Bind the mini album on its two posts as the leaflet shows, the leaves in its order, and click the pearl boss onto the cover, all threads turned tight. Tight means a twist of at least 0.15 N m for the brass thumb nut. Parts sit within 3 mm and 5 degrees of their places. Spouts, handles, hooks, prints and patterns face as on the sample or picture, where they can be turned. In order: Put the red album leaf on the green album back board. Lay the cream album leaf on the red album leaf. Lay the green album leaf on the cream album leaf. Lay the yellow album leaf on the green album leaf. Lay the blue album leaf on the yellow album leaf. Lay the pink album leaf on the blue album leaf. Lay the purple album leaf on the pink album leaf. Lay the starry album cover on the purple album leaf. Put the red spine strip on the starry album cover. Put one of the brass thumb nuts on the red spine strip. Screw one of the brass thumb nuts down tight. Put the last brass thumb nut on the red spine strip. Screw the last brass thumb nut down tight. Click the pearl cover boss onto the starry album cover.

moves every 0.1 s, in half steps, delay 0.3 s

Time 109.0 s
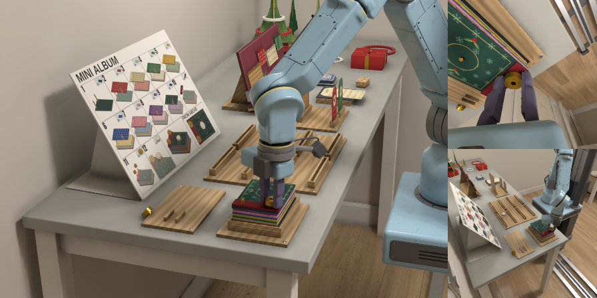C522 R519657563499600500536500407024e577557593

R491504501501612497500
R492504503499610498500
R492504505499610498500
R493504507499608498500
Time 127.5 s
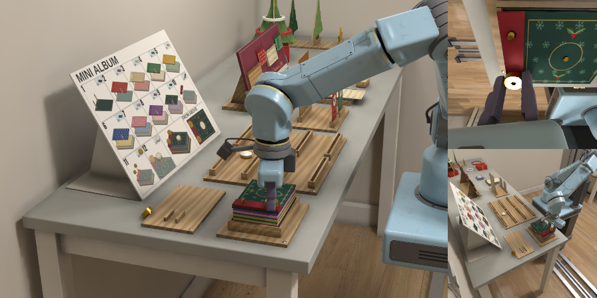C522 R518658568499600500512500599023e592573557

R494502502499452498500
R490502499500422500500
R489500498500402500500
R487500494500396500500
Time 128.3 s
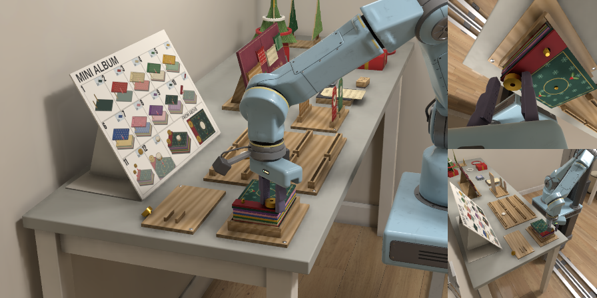C522 R515658567500600500426500567033e586566569

R499500487500394500500
R503500486500394500500
R504500488500394500500
R507500488500394500500
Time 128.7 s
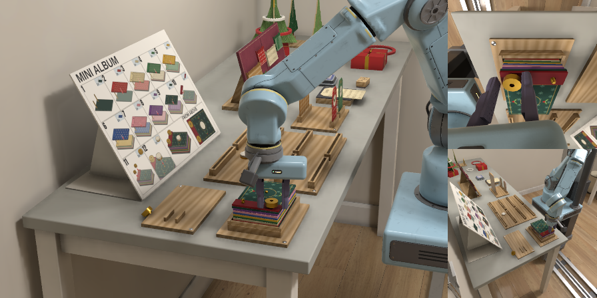C522 R514658564499600500402499482033e581562577

R508500490500394500500
R512500492500394500500
R513500494500392500500
R515500498500394500500e495492525
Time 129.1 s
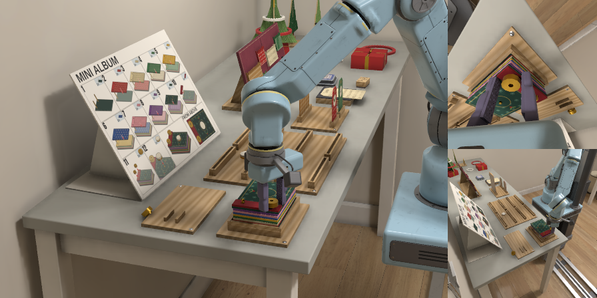C522 R515658562500600500437500422033e578560584

R514500500500394500500e496492524
R514500503498392501500
R510500505498394501500
R512500507500394500500
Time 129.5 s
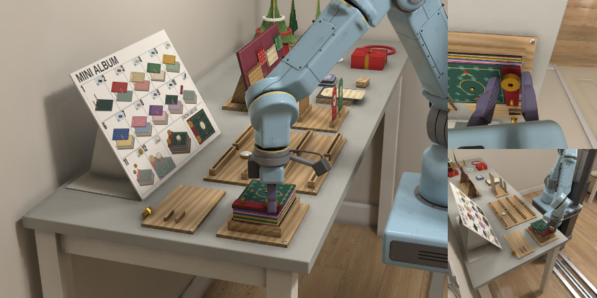C522 R519658561500600500525500403033e577558590

R511500510500394500500
R506500513500392500500
R504500514500394500500
R501500513498394501500
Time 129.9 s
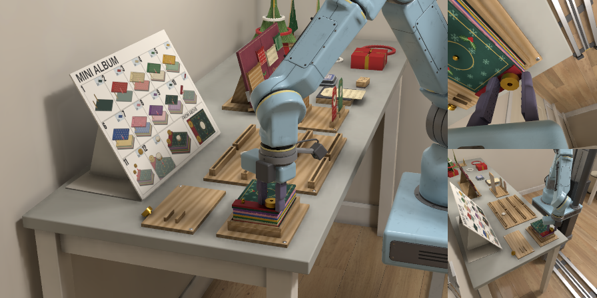C522 R521658563500600500588500452033e574557598

R500500514498394501500
R497500514500394500500
R496500512500394500500
R490500511500394500500e486504526
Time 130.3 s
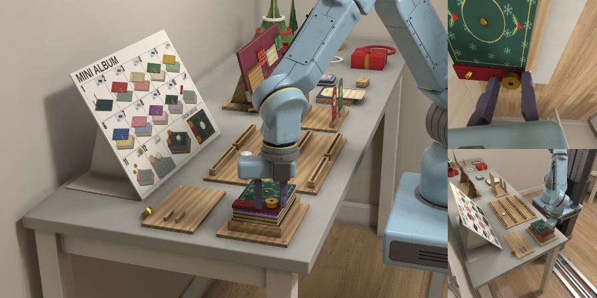C522 R521658566500600500595500531033e571556605

R489500509500394500500
R487500506500394500500
R487500506498396501500
R489500502498414501500
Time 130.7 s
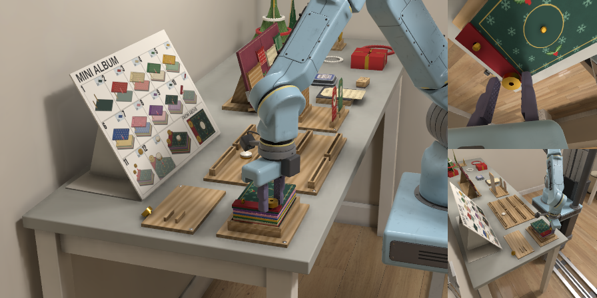C522 R519658568500600500543500590033e567557611

R493500500500440500500
R496500500502468499500
hold
hold
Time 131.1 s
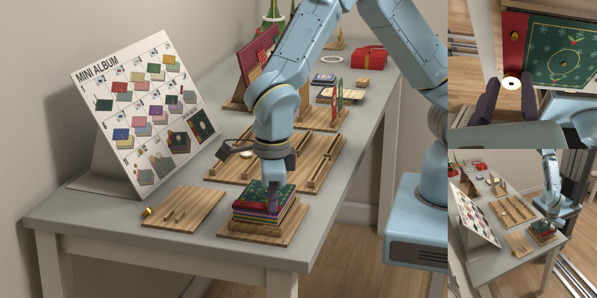C522 R517658569499600500487500599033e563560616

hold
R501500497497502499486
R503498493497504499500
R504500495500522500500
R505500497500546500500
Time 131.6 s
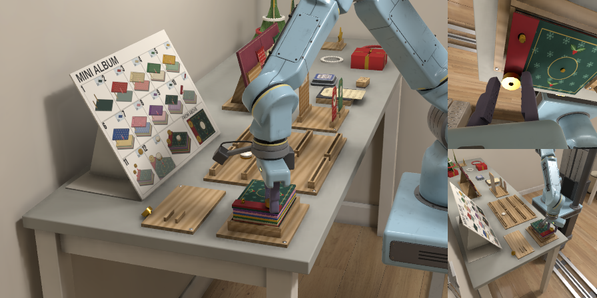C522 R517658569500600500486500599033e563560617

R508500497499574498500
R509500496501596497494
R510500494502606499500
R509500492502606499500
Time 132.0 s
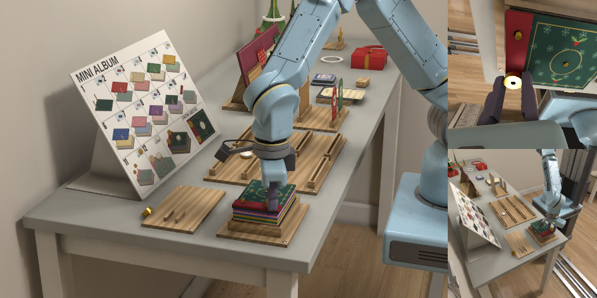C522 R518658568500600499520501598024e565559615

R508500490500606500500
R505500490500608500500e521492463
R504500488502606499500e520496461
R502500489502608499500
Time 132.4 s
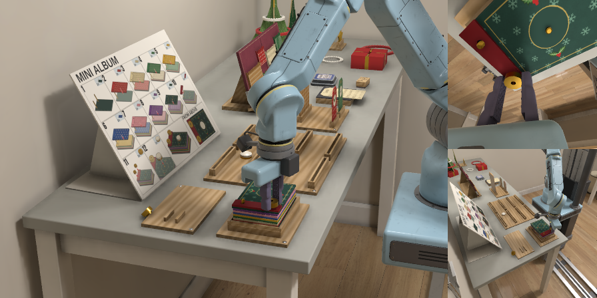C522 R520658566500600499585501553024e569557608

R500502488501608497500
R500502488501606497500
R497502488501606497500
R495502489501606497500
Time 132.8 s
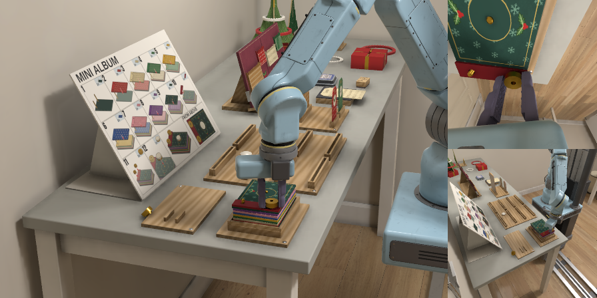C522 R520658564499600499597500474024e573556601

R495502492501608497500
R493502493499608498500
R492502495499606498500
R491502496501606497500e512508464
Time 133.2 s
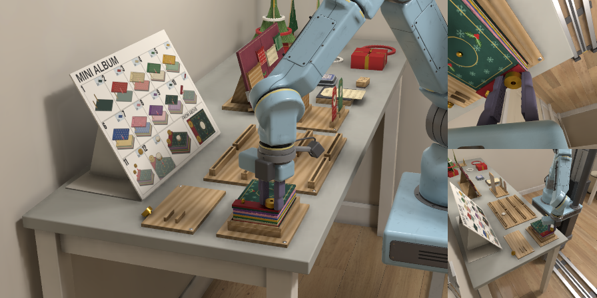C522 R519658563500600500557500418024e575557594

R492502498501608497500
R493502500499608498500
R492502503499606498500
R493502504501606497500
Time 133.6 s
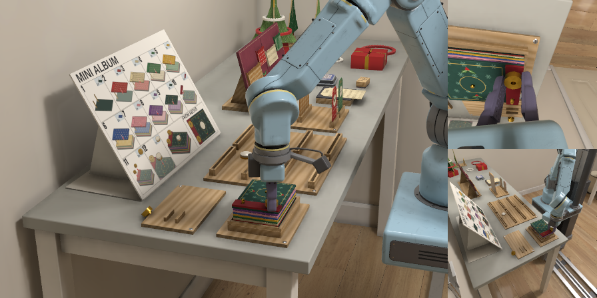C522 R517658562500600500479500402024e578559587

R494502506501606497500
R497502507500606500500
R500502507500606500500
R501502509501608497500e517516460
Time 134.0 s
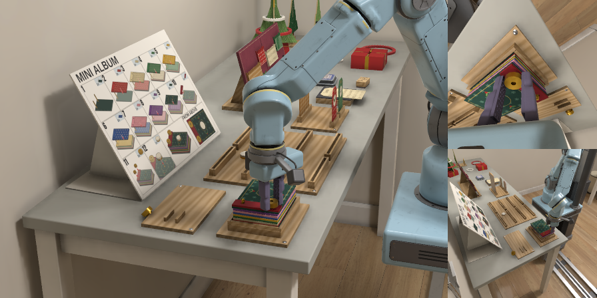C522 R515658564500600499414500449023e580561581

R504504507501606497500e518518458
R506504506499606498500e519518459
R508504505499608498500
R509504504501608497500
